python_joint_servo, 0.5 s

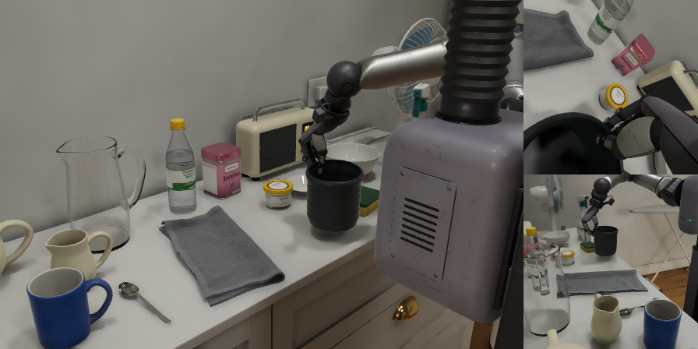R joints 139 64 39 119 -93 -62 51, 451 -213 129, -26 0 -97, 97 -1 -26, 0, tips 14 34 104, 18 45 105, 1 42 104, -10 37 100. Torso joints 722. Camera -201 529 516, 69 -62 -38, -67 -74 0
arm.servo_j([2.432, 1.113, 0.679, 2.077, -1.615, -1.077, 0.888])
arm.gripper.move(0.000)
arm.move_thumb(0.014, 0.034, 0.104)
arm.move_index(0.018, 0.045, 0.105)
arm.move_middle(0.001, 0.042, 0.104)
arm.move_ring(-0.010, 0.037, 0.100)
torso.move(0.722)

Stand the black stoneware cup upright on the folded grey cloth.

arm.servo_j([2.265, 0.687, 0.857, 1.870, -1.470, -1.022, 1.072])
arm.move_thumb(0.017, 0.067, 0.084)
arm.move_index(0.016, 0.026, 0.095)
arm.move_middle(0.004, 0.032, 0.099)
arm.move_ring(-0.010, 0.034, 0.100)
torso.move(0.723)
